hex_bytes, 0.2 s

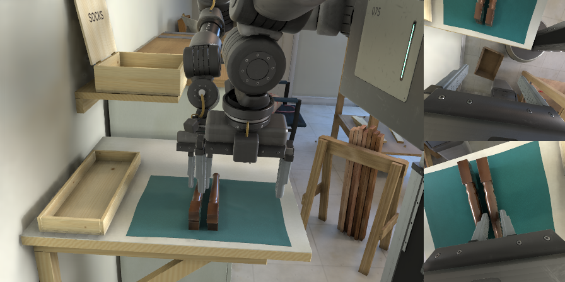R -14 434 765, -2 93 -38, -100 0 6, 26. L 56 289 503, 1 99 17, 100 0 -6, 110. Base. Camera 481, 1 39 92, 100 -4 0

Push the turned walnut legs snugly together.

8517FC7428087F57FAC49800800800800800800000800800800
